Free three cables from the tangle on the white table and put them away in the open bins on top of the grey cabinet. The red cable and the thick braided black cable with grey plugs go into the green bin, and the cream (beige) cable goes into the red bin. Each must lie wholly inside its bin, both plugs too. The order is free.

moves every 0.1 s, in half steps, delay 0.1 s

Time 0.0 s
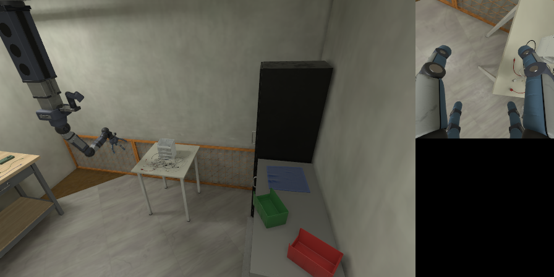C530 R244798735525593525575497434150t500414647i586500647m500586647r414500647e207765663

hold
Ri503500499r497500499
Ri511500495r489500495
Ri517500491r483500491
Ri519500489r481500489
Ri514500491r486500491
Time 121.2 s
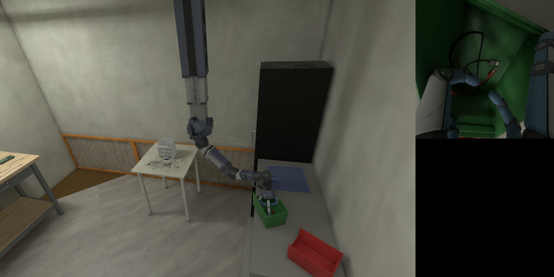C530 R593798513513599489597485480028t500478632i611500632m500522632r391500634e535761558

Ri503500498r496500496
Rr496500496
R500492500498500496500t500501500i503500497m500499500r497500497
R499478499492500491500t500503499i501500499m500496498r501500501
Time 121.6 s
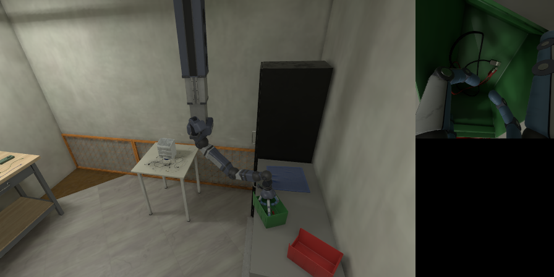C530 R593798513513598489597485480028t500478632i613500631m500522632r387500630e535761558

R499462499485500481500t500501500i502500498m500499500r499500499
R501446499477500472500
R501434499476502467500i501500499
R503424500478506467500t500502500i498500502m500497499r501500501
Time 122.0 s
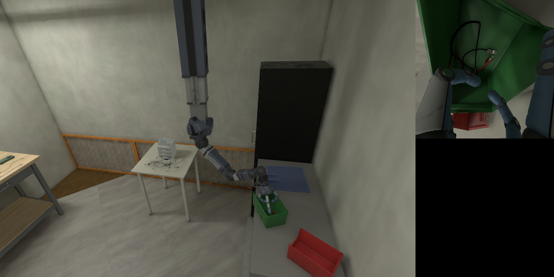C530 R593788512529593476592466483025t500479632i614500629m500520632r386500630e532767560

R500418500483510468500t500501501i501500500m500500501r499500500
R499412501487514470500t500501499i500500501m500498499
R499420501497522468500t500500501i501500499m500501501
R501436501508534467500
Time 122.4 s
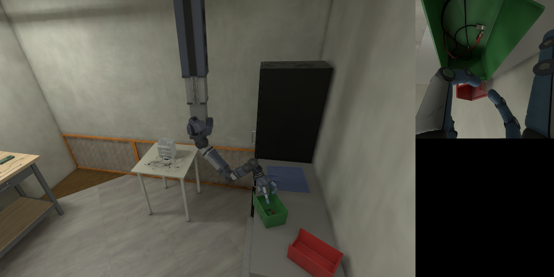C530 R594769512547580462580443480022t500480632i614500630m500519632r386500629e530771562

R499456501520542469500t500500501i501500499r499500499
R499472501525544469500
R500484500528544469500
R499488501529544470500r498500498
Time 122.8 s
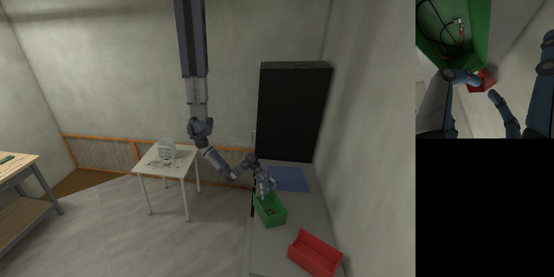C530 R594761512553573458553432449023t500480633i615500629m500519633r387500631e530770562

R500486500531546469500
R500484500531546469500
R499484501531544469500
R499484501531542469500
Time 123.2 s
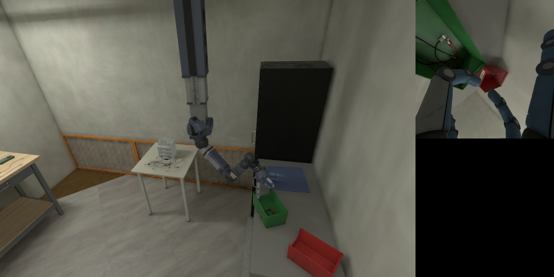C530 R594757512555571456515440422023t500480633i615500629m500519633r387500631e530770562

R499488501530538473500
R500490500523530480500
R500494500516520488500
hold
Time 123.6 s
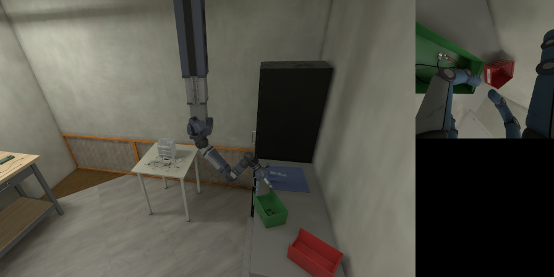C530 R594755512556569455483456412023t500480633i615500629m500519633r387500631e531769561

hold
hold
B500499502
B501496509
B502493519
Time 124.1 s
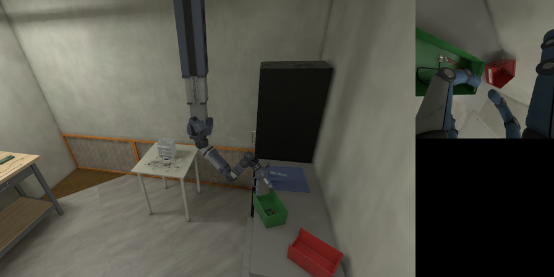C530 R594755513557569456481458411023t500480633i615500629m500519633r387500631e531769561

B502489529
B503485539
B504482547
R499498499 B505479555
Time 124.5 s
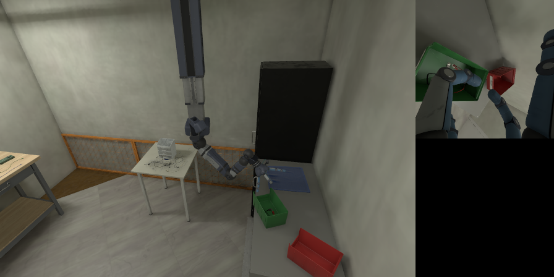C530 R597755525561570461490458410023t500480633i615500629m500519633r387500631e530769565

B506477562
B506474568
B507473572
B507471576
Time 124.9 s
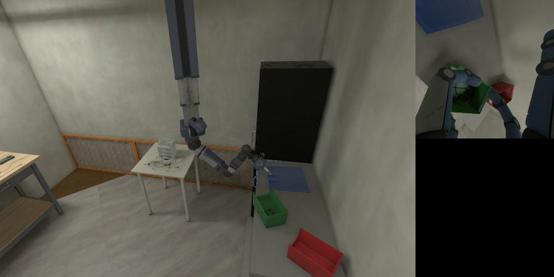C530 R599754547567570474508458410023t500480633i615500629m500519633r387500631e526768574

B508471579
B508470580
B508470579
B508471577
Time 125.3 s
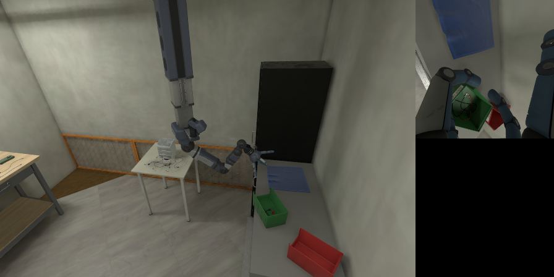C530 R595754576571570491529458414023t500480633i615500629m500519633r387500631e518768584

B507472575
B507473571
B506475566
B505478559
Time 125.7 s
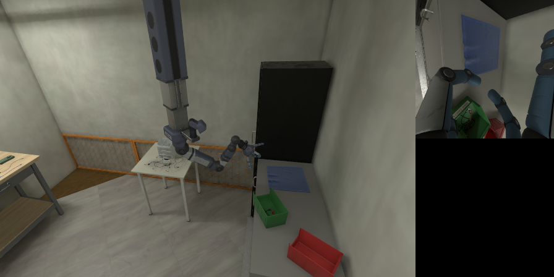C530 R586754601572570507548458423023t500480633i615500629m500519633r387500631e508768592

B505481552
B504483544
B503486535
B502490526
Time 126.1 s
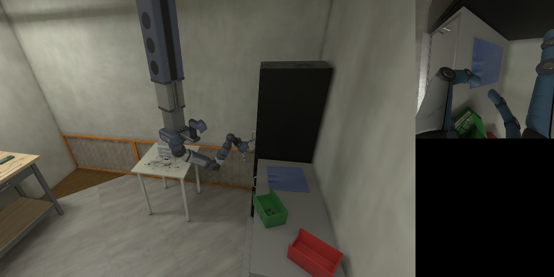C530 R577754616570570518559458431023t500480633i615500629m500519633r387500631e501768596

B501494516
B500498507
B500500504
B501501508
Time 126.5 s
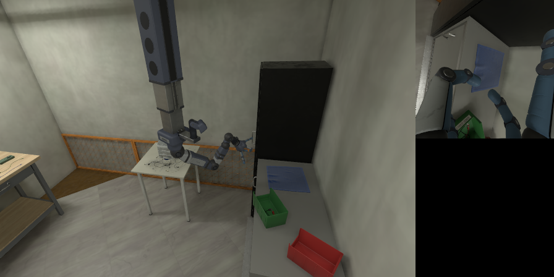C530 R574754620569570521562458434023t500480633i615500629m500519633r387500631e498768597

B501500514
B501500521
B501500527
B501501533
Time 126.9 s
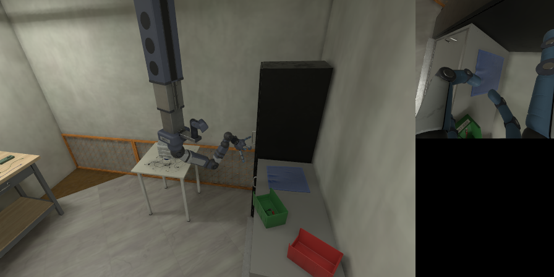C530 R572754627568570524565458437023t500480633i615500629m500519633r387500631e498768600

B501501539
B501500544
B502500549
B502501554
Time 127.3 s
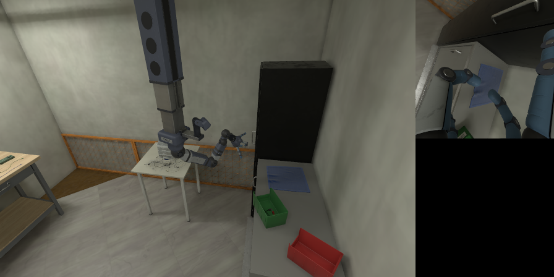C530 R565754644564570532573458445023t500480633i615500629m500519633r387500631e495768607

B502501558
B502501563
B502501567
B502501570
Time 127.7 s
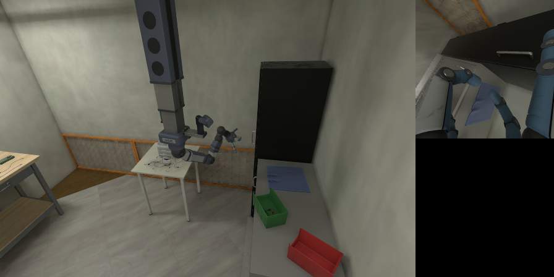C530 R551754667557570543581458460023t500480633i615500629m500519633r387500631e490768617

B503501573
B503501577
B503501579
B502501581
